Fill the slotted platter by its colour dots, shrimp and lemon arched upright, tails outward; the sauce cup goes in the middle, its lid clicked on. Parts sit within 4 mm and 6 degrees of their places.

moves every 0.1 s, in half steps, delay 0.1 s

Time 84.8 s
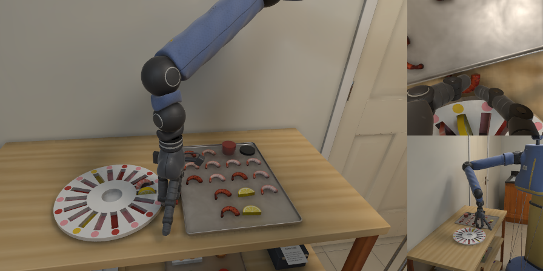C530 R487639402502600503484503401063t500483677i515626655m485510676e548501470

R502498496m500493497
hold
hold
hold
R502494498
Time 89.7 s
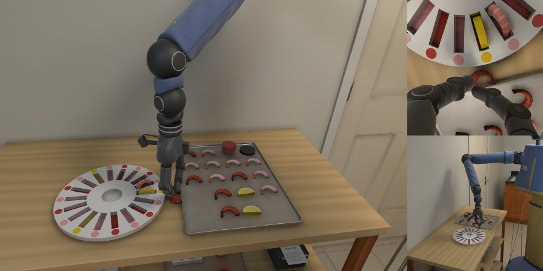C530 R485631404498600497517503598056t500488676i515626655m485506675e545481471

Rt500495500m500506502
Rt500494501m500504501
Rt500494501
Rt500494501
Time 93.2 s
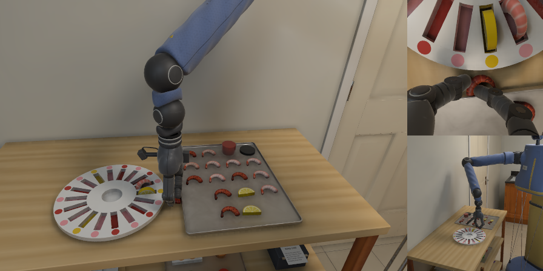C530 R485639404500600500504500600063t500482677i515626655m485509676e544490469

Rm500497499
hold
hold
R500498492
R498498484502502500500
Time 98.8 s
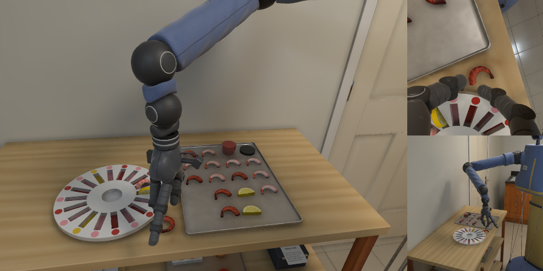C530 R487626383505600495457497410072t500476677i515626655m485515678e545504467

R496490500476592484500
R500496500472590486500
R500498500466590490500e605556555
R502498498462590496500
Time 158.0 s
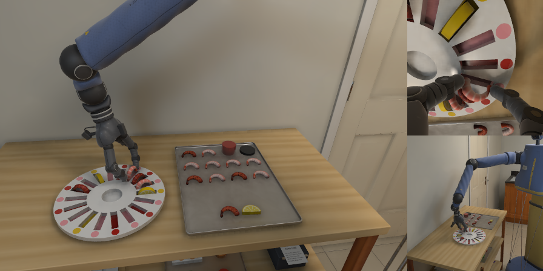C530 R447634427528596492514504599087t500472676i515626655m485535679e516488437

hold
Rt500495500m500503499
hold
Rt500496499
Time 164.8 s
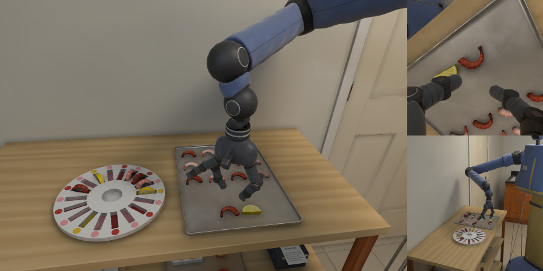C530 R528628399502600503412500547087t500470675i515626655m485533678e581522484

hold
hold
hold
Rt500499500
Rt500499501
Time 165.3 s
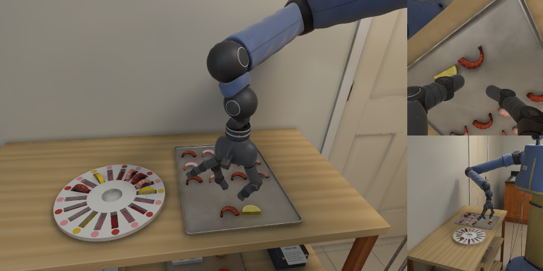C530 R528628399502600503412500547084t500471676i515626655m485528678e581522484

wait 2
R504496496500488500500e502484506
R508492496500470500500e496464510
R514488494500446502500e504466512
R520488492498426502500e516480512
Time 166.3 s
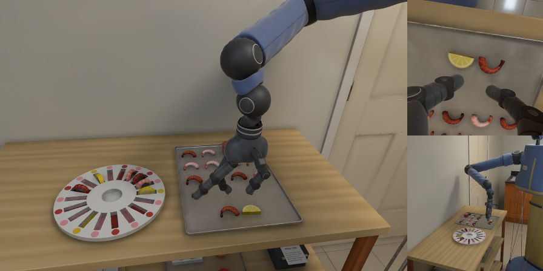C530 R534626398499600502406500467084t500471676i515626655m485528678e583516487

R522502494498408500500e524490510
R522500494498406500500
R524502494500408498500
R524506492500408498500
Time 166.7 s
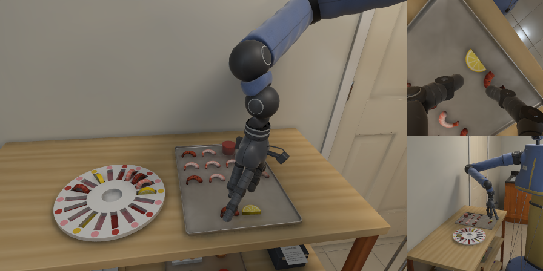C530 R539627397499600500456500410084t500471676i515626655m485528678e586515489

R522508492500408500500e508484506
R520512494500412500500e496466508
R516512496500424498500e498476506
R512510496500446498500e508496504
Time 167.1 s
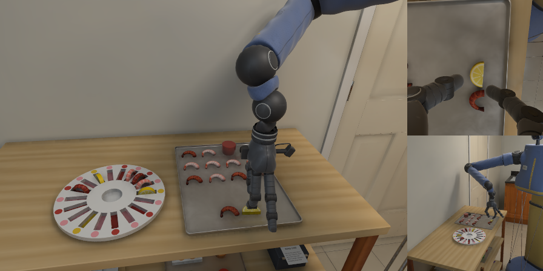C530 R543630396500600499519499402084t500471676i515626655m485528678e585511489

R508506496500470500500e512502504
R506502496500488500500
hold
hold
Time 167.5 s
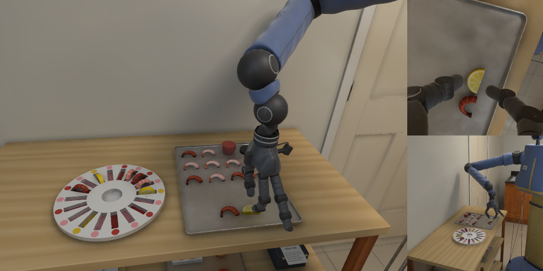C530 R544631396500600499533499406084t500471676i515626655m485528678e585511489

hold
R500494496500488500500
R498488496500470500500
R498482496500446500500
R496480496500426500500
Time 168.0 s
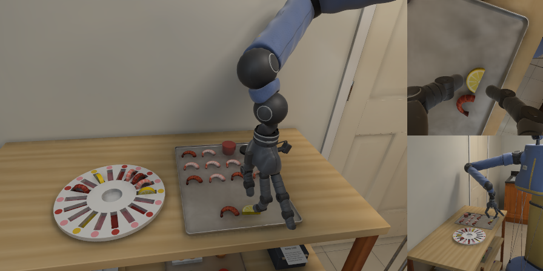C530 R544630396500600499547499412084t500471676i515626655m485528678e585510489

R496482496500412502500e496478502
R496486496500406502500
R496490496502404500500
R496494496502404500500
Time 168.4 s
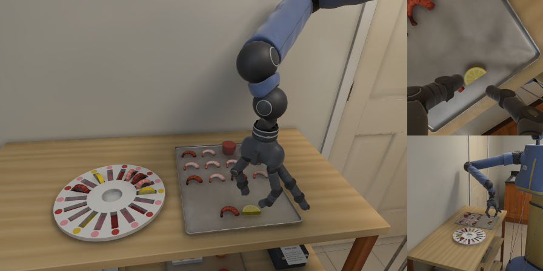C530 R543627396500600499591499459084t500471676i515626655m485528678e582507489

R496496496500404500500e496490500
R496498496500404500500
R496498496500402500500
R498498494500402500500e496490500
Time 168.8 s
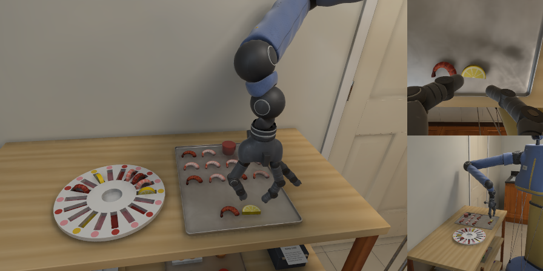C530 R542626395501600500598499522084t500471676i515626655m485528678e580505488

R496498494500404502500
R494498494500404502500
R496500496500406500500e496490500
R496504496500406500500
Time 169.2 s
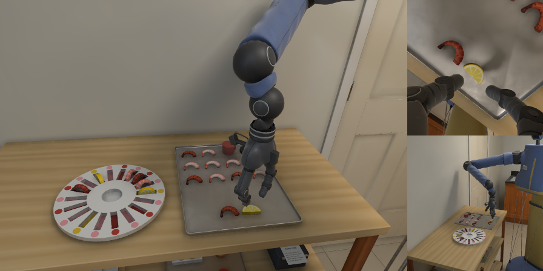C530 R541627395500600500551500586084t500471676i515626655m485528678e577503487

R496510496500410500500
R498514496500412500500
R498514496500424502500
R498512496500446502500e504500502
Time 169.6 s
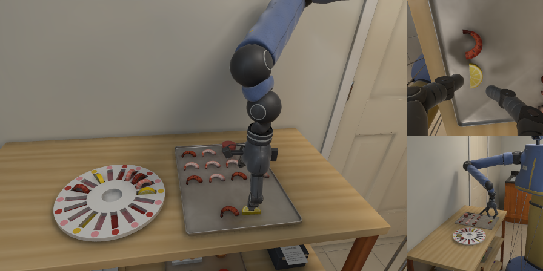C530 R540629395501600501486500599084t500471676i515626655m485528678e575504487

R500506496500470500500
R500500496500488500500
hold
hold
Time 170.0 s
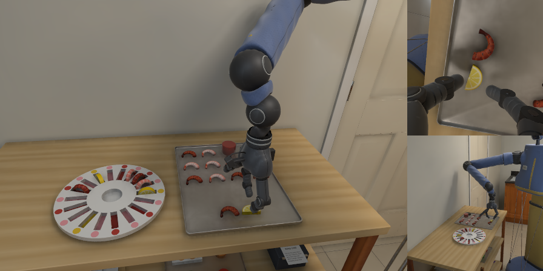C530 R539631394500600500467500594084t500471676i515626655m485528678e574504486

R502498498
R502502498
R502506498
R502508498
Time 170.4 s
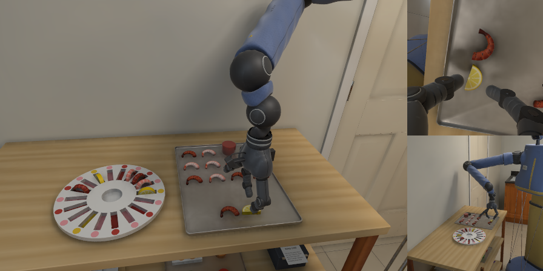C530 R540632395500600500467500594084t500471676i515626655m485528678e575504486

R502510498
R500510498
R500508498
R500508496
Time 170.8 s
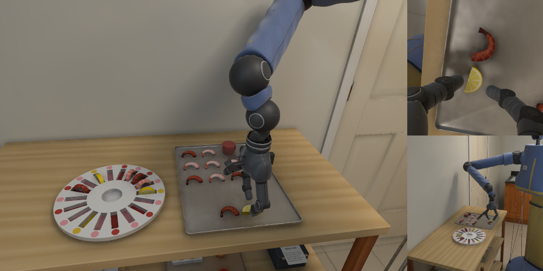C530 R540634395500600500467500594084t500471676i515626655m485528678e575506486

R502508496
R502508498
R500506498
R500506496
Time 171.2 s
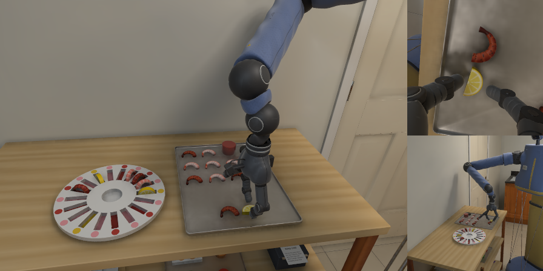C530 R540636395500600500467500594084t500471676i515626655m485528678e575507486

R500504496
R502504498
R502502498
R500502496
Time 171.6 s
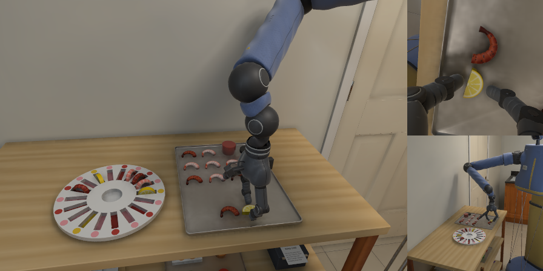C530 R540638395500600500467500594084t500471676i515626655m485528678e576508486

R500498498t500500499
Rt500501499
hold
Rt500500501
Rt500499501m500501501
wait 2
R500496496
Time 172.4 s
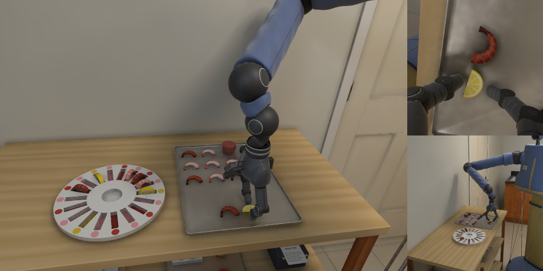C530 R540638395500600501467499594084t500471676i515626655m485528678e576508486

Rm500502500
Rm500501500
Rm500500499
hold
Rm500499500
Rt500504501m500497501
hold
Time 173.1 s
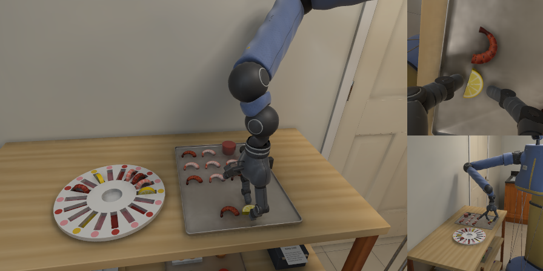C530 R540638395500600500467500594084t500471676i515626655m485529678e576508486

Rt500504501m500497501
Rt500506500m500496500
Rt500506499m500496500
Rt500507499m500496500
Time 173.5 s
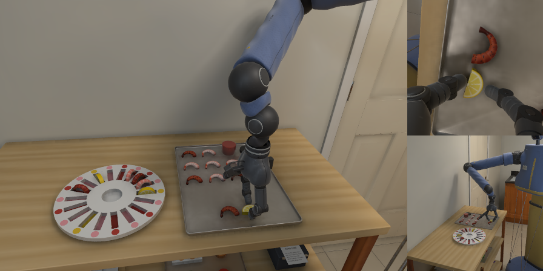C530 R540637395500600500467500594076t500477677i515626655m485525679e576508486

Rm500495500
Rt500505499
Rt500506498m500495499
Rt500507498m500495499
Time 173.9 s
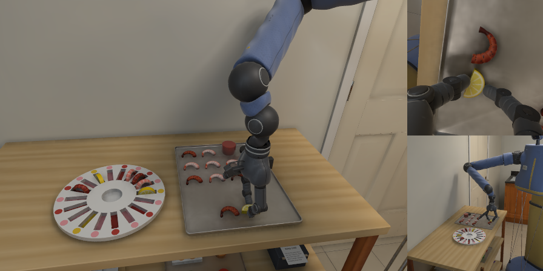C530 R540637395500600501467499594071t500481677i515626655m485523680e575508486

hold
Rt500506498
Rt500504498
R502500498t500503498
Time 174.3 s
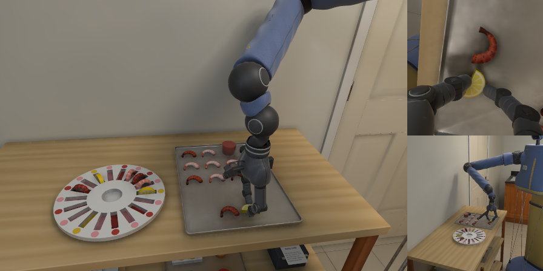C530 R540637395500600501467499594069t500483677i515626655m485524680e575508486

R506500500500498500500
R510498504500494500500
R514498506500490500500
R514500506500490500500
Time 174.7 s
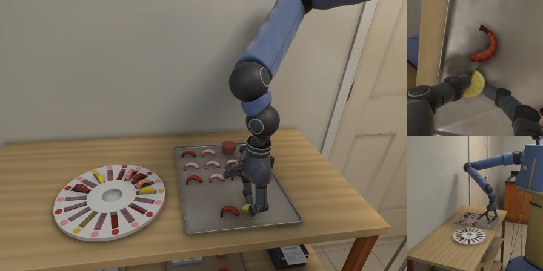C530 R541637396500600501464499593070t500483676i515626655m485523680e577508487

R510500504500492500500
R508498502500494500500
hold
hold
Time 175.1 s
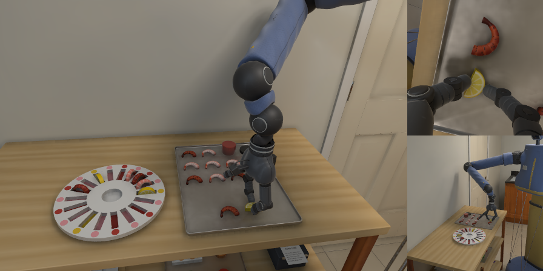C530 R543637397500600501459499591070t500483676i515626655m485523680e579508488

hold
Rt500497499m500504500
hold
Rt500497499m500503499
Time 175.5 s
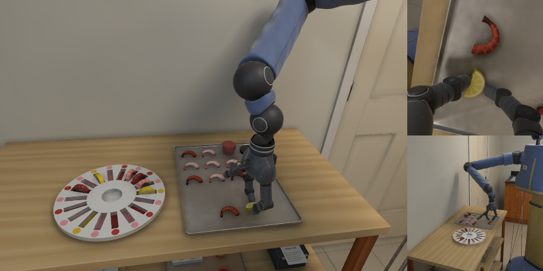C530 R543637397500600501459499591072t500481675i515626655m485525680e579508488

Rt500496500m500504500
Rt500494501
Rt500493501m500502500
Rt500493501
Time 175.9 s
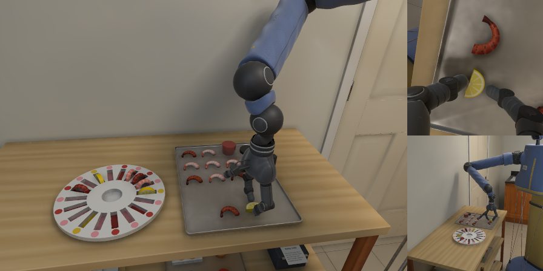C530 R543637397500600500459500591080t500475676i515626655m485528679e579508488

hold
Rm500500499
hold
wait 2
R500492498
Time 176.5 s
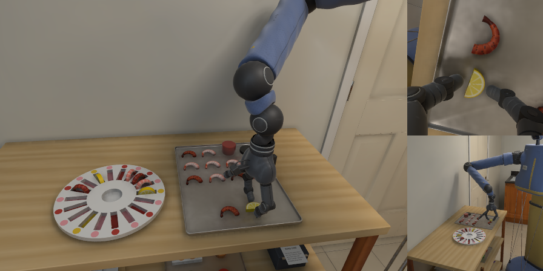C530 R543637397500600500459500591085t500470676i515626655m485528678e579508488

R500484498
R502476496
R502472496
R500476498
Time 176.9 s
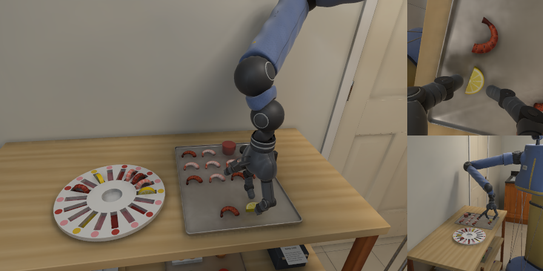C530 R543633397500600500459500591085t500470676i515626655m485529678e579505488

R500480498
hold
hold
hold
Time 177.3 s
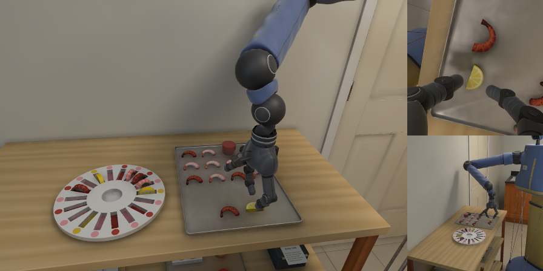C530 R543631397500600500459500591085t500470676i515626655m485529678e579504488

Rt500492501m500508500
hold
Rt500493500
hold
hold
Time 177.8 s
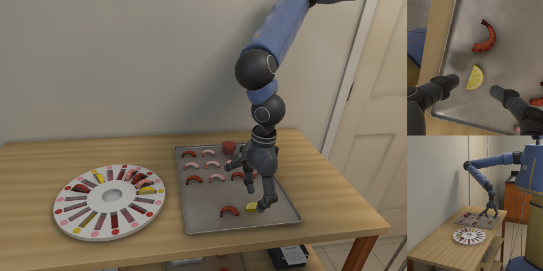C530 R543631397500600500459500591096t500463677i515626655m485536678e579504488

hold
hold
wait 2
R500484498500504502500
R502470498500512504500
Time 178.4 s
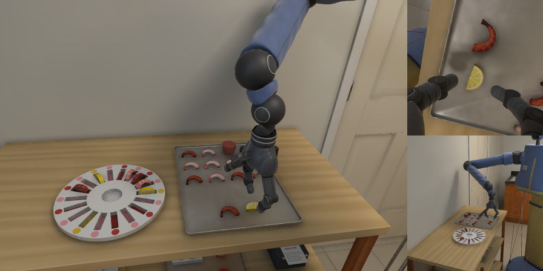C530 R543631397500600500459500591097t500462676i515626655m485536678e579504488

R504462498502536508500
R504464496502558512500e520486512
R504472496502568516500e514492506
R504482496504570516500t500501500e498500500
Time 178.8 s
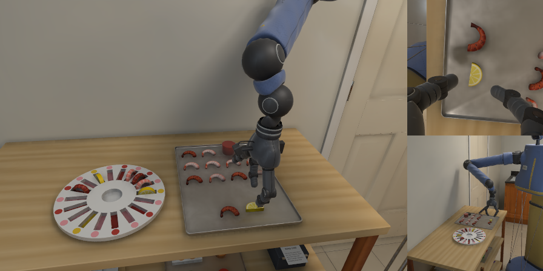C530 R543624397494600502483497598097t500462676i515626655m485536678e582501490

R504490496506568514500e478506492
R502492496506564514500e460504479
R500492494508558512500e428484467
R502494494510556510500e391454451
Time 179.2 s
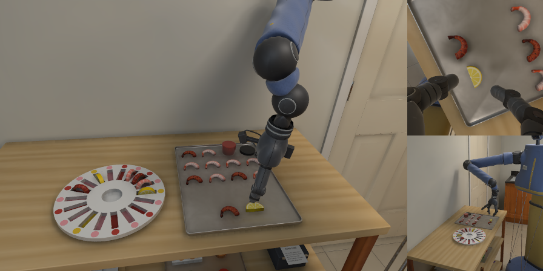C530 R543622397485598511539495592096t500463676i515626655m485536678e571500485

R502494494510556508500e377442434
R502496496512554506500
R502498496512554506500e403486429
R502500496512554504500
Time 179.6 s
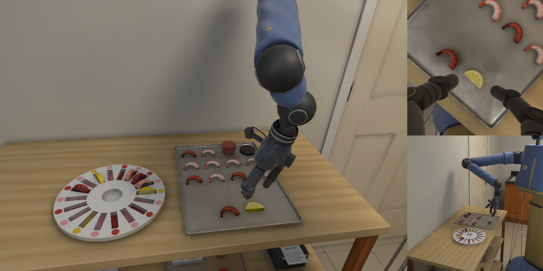C530 R543621397485596523569494572096t500463676i515626655m485536678e551493474

R502498496514556504500e407480417
R502500496516562502500e403464407
R498498494518564500500e417466413
R498500494518570498500e439474427
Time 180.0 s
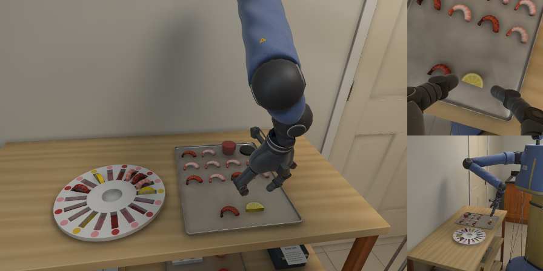C530 R544621397493593536593493536096t500463676i515626655m485536678e530489456

R500502496520582496500e439448423
R500500498522592492500e437414411
R496500498522598488500e461426442
R492500498520602484500
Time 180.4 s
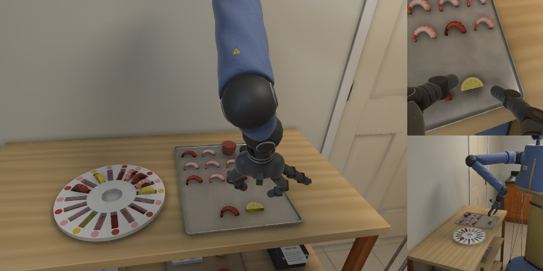C530 R544622397520587545597490477096t500463676i515626655m485537678e515477437

R494500504516606480500e539520560
R498502508512608478500
R498502506506606478500e575540601
R500504506502602476500
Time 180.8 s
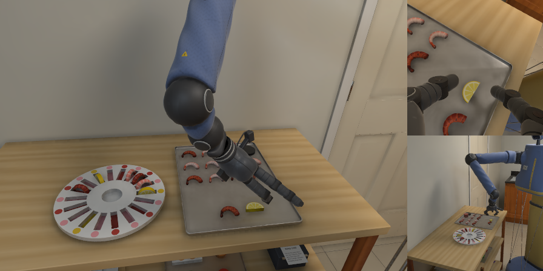C530 R544622398559576525551488415096t500463676i515626655m485537678e521478445

R498502504498588478500e601564605
R502502502496572482500
R504502504496564486500
R504504504494562488500
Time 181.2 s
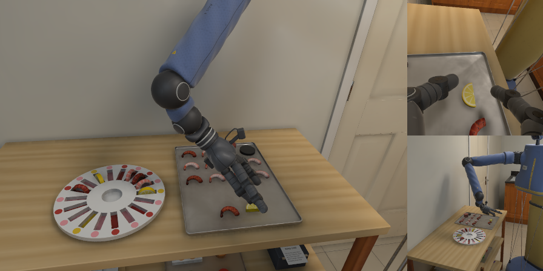C530 R544623398573566480486485402096t500463676i515626655m485537678e541489466

R504506502490564488500
R506508504488566488500
R506510506488566488500
R508512504488566490500e653552562
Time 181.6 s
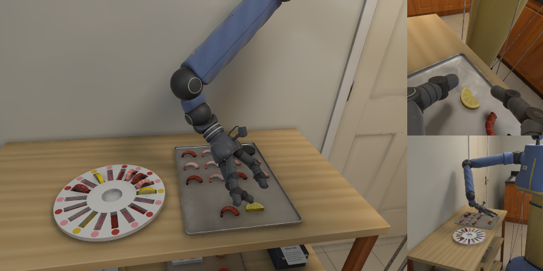C530 R544624398561557445442485420096t500463676i515626655m485537678e566499483

R508512502486566494500e663550556
R508514500486564496500e665544544
R508520500488558496500e650538530
R506526500488552496500
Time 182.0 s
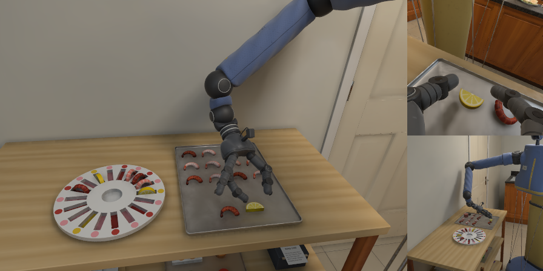C530 R545627399532548418411484457096t500463676i515626655m485537678e599510494

R504526500492534498500
R502520498e540524499
R498510496500504502500e516518496
R502504496500502502500e510510498
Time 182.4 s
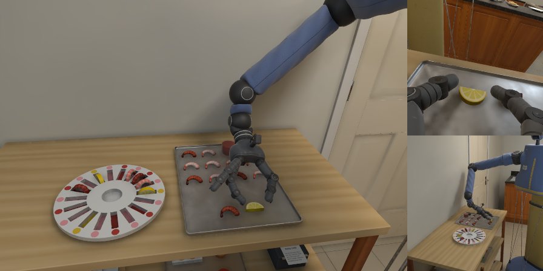C530 R545632399512543410403485480096t500463676i515626655m485537678e616516496

hold
hold
Rt500502499
R500502496
